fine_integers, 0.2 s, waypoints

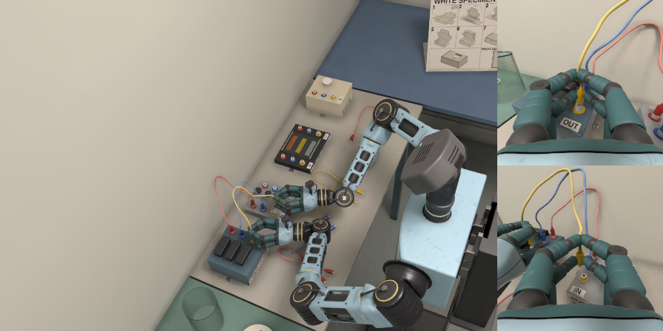R 562 -79 122, 91 42 -2, 42 -91 0, 0, tips 19 -3 130, 19 6 132, -19 10 130, -19 -11 130. L 585 66 120, 92 39 3, 39 -92 0, 0, tips 19 1 130, 19 -9 131, -19 -10 130, -19 11 130. Base. Camera -11 815 1615, 38 -51 -77, -88 -45 -13
56199,-7917,12170,-20035,-4377,-19656,0,1902,-337,12977,1857,649,13174,-1857,1035,13036,-1857,-1076,13011,58539,6627,12017,-19662,-4018,-20232,0,1908,84,13039,1857,-857,13099,-1857,-995,12991,-1857,1131,13036,0,0,0

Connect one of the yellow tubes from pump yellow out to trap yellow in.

56222,-7904,12159,-20042,-4380,-19652,0,1849,2635,10716,1857,-3763,9082,-1857,-3223,9446,-1857,3148,9524,58269,6883,11605,-20145,-4155,-19833,0,1873,-2982,10571,1857,3497,9201,-1857,3114,9532,-1857,-3136,9464,-1,4,1
